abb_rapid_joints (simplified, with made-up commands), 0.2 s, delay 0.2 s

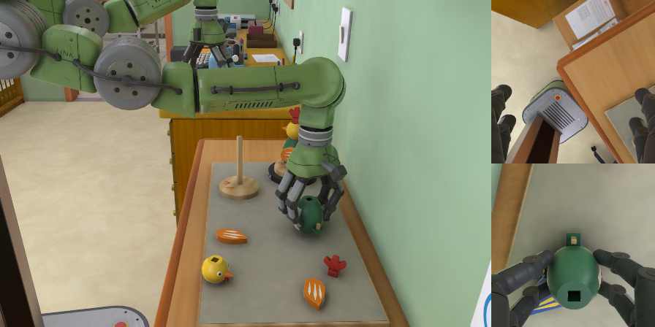R joints 0 12 47 32 144 111 -51, 584 -195 47, 0 0 -100, -96 -26 0, 39, tips 19 -27 146, 18 29 146, -18 30 146, -18 -28 146. L joints 15 -32 94 51 120 148 -117, 442 293 194, 0 0 -100, 74 -67 0, 126, tips 18 74 147, 18 -74 147, -18 -74 147, -18 74 147. Torso joints 726. Base. Camera 341 -873 492, 16 89 -43, 99 -17 1
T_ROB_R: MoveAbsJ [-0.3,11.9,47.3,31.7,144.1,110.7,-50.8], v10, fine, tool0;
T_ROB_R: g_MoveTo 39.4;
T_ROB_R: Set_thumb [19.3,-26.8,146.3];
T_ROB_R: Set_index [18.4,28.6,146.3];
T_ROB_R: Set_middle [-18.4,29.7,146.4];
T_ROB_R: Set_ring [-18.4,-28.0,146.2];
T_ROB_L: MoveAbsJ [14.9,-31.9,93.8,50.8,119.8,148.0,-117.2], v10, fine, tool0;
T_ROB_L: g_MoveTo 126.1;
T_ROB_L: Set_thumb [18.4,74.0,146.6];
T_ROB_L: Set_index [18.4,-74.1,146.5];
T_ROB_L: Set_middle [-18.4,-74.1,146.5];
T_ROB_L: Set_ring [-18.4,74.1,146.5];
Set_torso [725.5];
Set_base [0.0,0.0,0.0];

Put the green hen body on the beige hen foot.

T_ROB_R: MoveAbsJ [-2.4,6.6,56.7,33.9,139.0,120.1,-53.5], v200, fine, tool0;
T_ROB_R: g_MoveTo 23.9;
T_ROB_R: Set_thumb [18.3,-5.7,138.8];
T_ROB_R: Set_index [18.4,-3.4,134.3];
T_ROB_R: Set_middle [-18.4,-3.3,133.5];
T_ROB_R: Set_ring [-18.4,2.9,134.2];
T_ROB_L: MoveAbsJ [15.0,-32.0,93.9,50.9,119.8,148.0,-117.2], v10, fine, tool0;
